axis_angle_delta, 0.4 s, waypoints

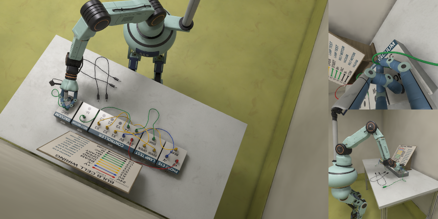R 481 -396 82, 87 -8 -48, -47 6 -88, 15, tips 0 28 99, 9 -4 144, -8 -5 144. Base. Camera 904 15 1531, -31 8 -95, -9 99 11

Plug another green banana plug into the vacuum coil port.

position: 0.3 -0.1 1.3; rotation: 0.33 0.94 -0.06 0.5; gripper: 0.0; thumb: 0.0 0.0 -0.1; index: -1.3 0.8 -0.4; middle: 0.9 0.5 -0.2
base: 0.0 0.0 0.0
